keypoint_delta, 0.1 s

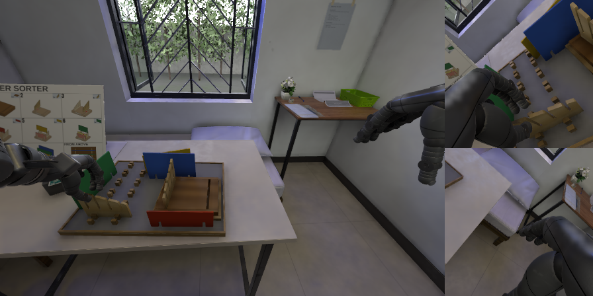R 294 157 242, 0 100 0, -12 0 99, 96, tips 15 -12 123, 21 106 124, 4 106 125, -13 107 122, -28 104 102. L -311 325 292, 0 100 6, 1 6 -100, 18, tips 15 -30 124, 24 -63 125, 6 -63 125, -10 -40 66, -21 -39 59. Base. Camera 434, 2 54 84, 100 -3 0

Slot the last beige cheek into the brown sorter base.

R500500500 L501503500499499505499500496t500498500i500502500m500502500r500500500l500500499
